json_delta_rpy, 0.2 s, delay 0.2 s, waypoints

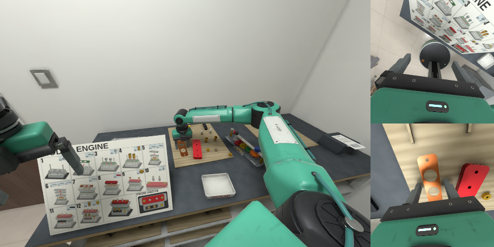R 617 -332 21, 0 0 -100, -31 -95 0, 60. L 411 123 317, 0 0 -100, 0 -100 0, 110. Base. Head -32 33. Camera 130 -48 558, 71 -44 -55, -53 -85 0

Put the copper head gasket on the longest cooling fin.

{"right": {"position": {"x": 0.1, "y": 0.2, "z": -0.4}, "rotation": {"roll": 0.5, "pitch": -0.3, "yaw": -0.5}, "grip": 0.45}, "left": {"position": {"x": 0.2, "y": 0.1, "z": -0.2}}, "base": {"forward": 0.1, "left": 0.2, "turn_left": 0.0}, "head": {"pan": -0.2, "tilt": 0.2}}
